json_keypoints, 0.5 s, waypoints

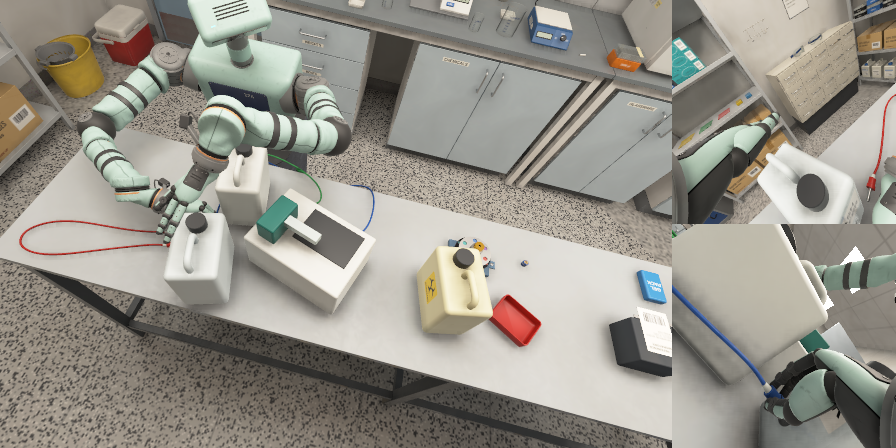R 573 79 58, 10 54 -84, -12 84 53, 9, tips 16 27 104, 22 48 106, 5 49 104. L 644 102 252, -3 -25 -97, -99 13 0, 25, tips 47 -87 62, 23 -121 81, 4 -129 86. Base. Camera 976 422 853, -53 -3 -85, -22 97 11
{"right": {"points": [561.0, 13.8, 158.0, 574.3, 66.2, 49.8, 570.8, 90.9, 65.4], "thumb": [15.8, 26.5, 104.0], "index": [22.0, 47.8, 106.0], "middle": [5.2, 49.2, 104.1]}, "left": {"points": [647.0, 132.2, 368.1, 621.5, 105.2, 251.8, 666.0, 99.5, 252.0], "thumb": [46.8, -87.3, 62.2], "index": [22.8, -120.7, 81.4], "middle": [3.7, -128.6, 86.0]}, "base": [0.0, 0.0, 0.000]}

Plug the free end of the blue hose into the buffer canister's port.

{"right": {"points": [563.6, 15.0, 158.2, 575.5, 70.5, 52.0, 573.3, 87.4, 62.5], "thumb": [14.6, 44.4, 97.1], "index": [18.1, 35.8, 101.1], "middle": [4.7, 43.5, 102.0]}, "left": {"points": [648.6, 133.4, 367.1, 622.9, 106.3, 250.9, 667.1, 100.5, 251.0], "thumb": [46.0, -87.2, 62.2], "index": [23.1, -120.2, 82.0], "middle": [4.2, -127.8, 86.7]}, "base": [0.6, -0.1, 0.000]}
